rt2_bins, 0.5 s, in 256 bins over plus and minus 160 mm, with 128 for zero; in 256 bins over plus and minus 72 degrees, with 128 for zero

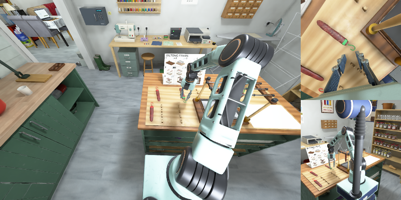R 576 -134 85, 1 -6 -100, -54 -84 4, 38. Base. Camera -2 137 718, 65 2 -76, 3 -100 0

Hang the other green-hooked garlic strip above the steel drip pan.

0 130 117 113 132 130 137 184 128 128 128
